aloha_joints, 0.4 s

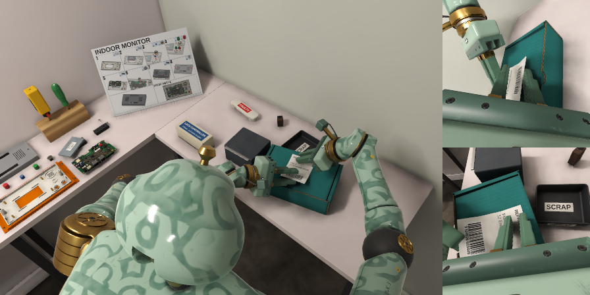R joints 79 10 -58 47 -108 80 -86, 665 2 89, 8 73 -68, 100 -9 3, 13. L joints 57 34 -64 108 -161 36 -49, 573 -2 105, 62 -71 -33, -49 -2 -87, 24. Torso joints 254. Base. Camera 2 -180 891, 55 40 -74, 49 -86 -11
[0.989, 0.587, -1.115, 1.889, -2.801, 0.632, -0.855, 0.22, 1.383, 0.171, -1.011, 0.816, -1.880, 1.392, -1.495, 0.12, 0.254, 0.000, 0.000, 0.000]

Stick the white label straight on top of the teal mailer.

[0.961, 0.681, -1.075, 2.060, -2.835, 0.719, -0.831, 0.22, 1.386, 0.164, -1.017, 0.799, -1.883, 1.396, -1.500, 0.12, 0.253, 0.000, 0.000, 0.000]
